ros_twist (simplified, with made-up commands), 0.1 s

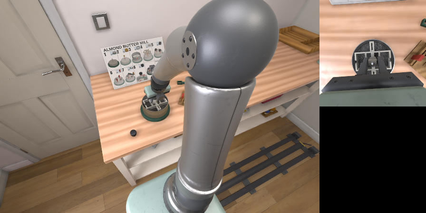R 466 -53 95, 35 1 -94, 4 -100 0, 27. Camera 3 120 628, 58 -25 -77, -40 -92 0

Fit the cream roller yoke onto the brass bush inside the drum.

twist: {linear: {x: 0.000, y: 0.000, z: 0.000}, angular: {x: 0.00, y: 0.00, z: 0.00}}
gripper: {position: 0.042}
